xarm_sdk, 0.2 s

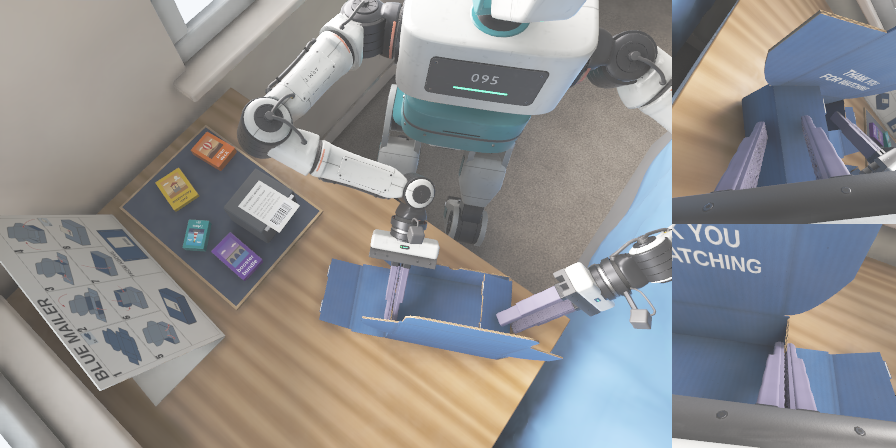R 552 -83 48, 82 1 -58, 1 -100 0, 2. L 527 143 88, 44 -66 -61, 0 -67 74, 46. Base. Camera 712 -121 932, -35 -12 -93, -21 98 -5
right.set_servo_cartesian([552.4, -82.9, 48.1, 180.0, -54.7, 0.4])
right.set_gripper_position(12)
left.set_servo_cartesian([527.5, 142.8, 87.9, 129.4, -17.3, 20.0])
left.set_gripper_position(306)
base.move(0.0, 0.0, 0.0)

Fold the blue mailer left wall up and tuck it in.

right.set_servo_cartesian([551.8, -83.4, 41.5, 179.5, -53.5, 0.9])
right.set_gripper_position(0)
left.set_servo_cartesian([526.8, 138.4, 82.9, 137.9, -21.0, 18.2])
